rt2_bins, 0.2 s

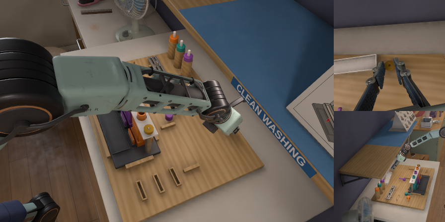R 735 -248 59, 57 -4 -82, -8 -100 0, 25. Base. Camera 250 -398 671, 48 41 -78, 72 -69 8

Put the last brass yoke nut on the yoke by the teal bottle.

0 110 147 145 128 128 140 224 128 128 128
